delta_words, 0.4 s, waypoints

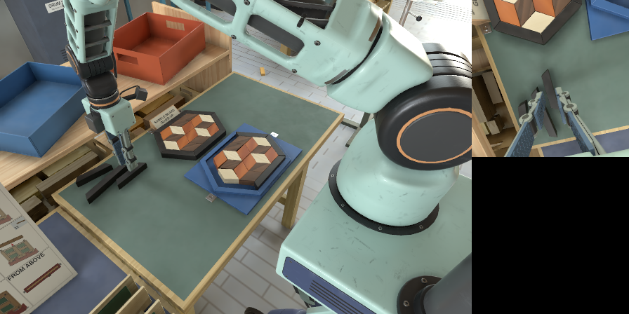R -280 567 551, 0 100 -1, 81 -1 -59, 23. Base. Camera 1343, 0 71 70, 100 0 0

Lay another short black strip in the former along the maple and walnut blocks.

R left 2 down 31 near 1 tipaway 0
